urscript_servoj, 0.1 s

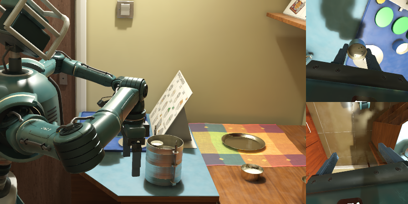R joints 121 68 -101 128 -70 97 -120, 333 -259 275, 1 1 -100, 0 100 1, 110. L joints 97 73 -110 101 89 -77 26, 426 400 99, 0 1 -100, 5 100 1, 47. Torso joints 376. Base. Camera 91 -1306 797, 26 92 -31, 97 -26 5
servoj([2.1194, 1.1838, -1.7644, 2.2319, -1.2166, 1.6861, -2.0923]) # right
rq_move(0) # right
servoj([1.6923, 1.2686, -1.9210, 1.7664, 1.5561, -1.3388, 0.4454]) # left
rq_move(146) # left
set_torso([0.376])
set_base([0.000, 0.000, 0.0000])

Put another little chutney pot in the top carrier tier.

servoj([2.1162, 1.1857, -1.7666, 2.2339, -1.2208, 1.6826, -2.0931]) # right
servoj([1.7495, 1.1593, -1.8936, 1.7521, 1.6087, -1.4078, 0.5562]) # left
rq_move(169) # left
set_torso([0.378])
